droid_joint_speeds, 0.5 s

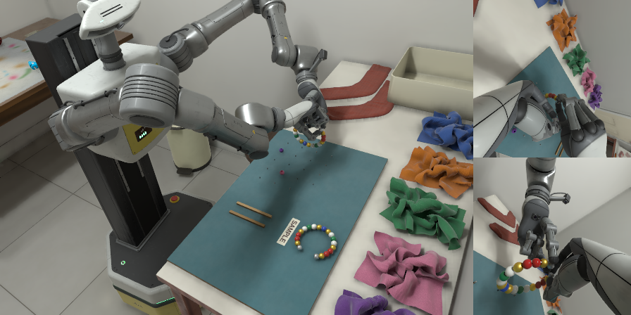R joints 118 35 -127 107 -19 -38 130, 650 132 120, 59 26 -76, 36 76 54, 1, tips 18 38 122, 19 63 123, 7 47 75, -11 44 66. L joints 92 82 -94 125 117 -17 115, 604 139 138, 1 -100 -7, -58 -6 81, 1, tips 17 -38 134, 17 -63 135, 7 -49 68, -11 -47 60. Torso joints 513. Camera 888 -717 786, -41 64 -65, 89 45 -11

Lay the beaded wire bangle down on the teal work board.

[0.01, -0.06, -0.01, 0.09, 0.23, -0.27, 0.09, 1.00, 0.000, -0.009, 0.002, 0.000, 0.007, 0.004, 0.000, 0.002, -0.005, 0.000, 0.001, -0.006, 0.00, 0.00, 0.00, 0.00, 0.00, 0.00, 0.00, 1.00, 0.000, 0.000, 0.000, 0.000, 0.000, 0.000, 0.000, 0.000, 0.000, 0.000, 0.000, 0.000, -0.001]
